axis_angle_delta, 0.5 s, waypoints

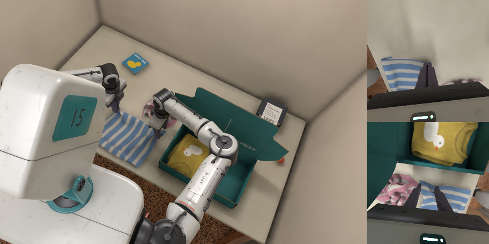R 501 -71 55, 0 0 -100, -99 17 0, 44. L 535 158 42, 0 0 -100, 98 -17 0, 3. Base. Camera -27 -229 1179, 47 6 -88, 32 -94 11

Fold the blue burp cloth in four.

right position: 0.2 0.3 -2.2; rotation: -0.01 -0.11 -0.99 1.7
left position: 0.0 0.0 0.0; gripper: 0.5
base: 0.0 0.0 0.0
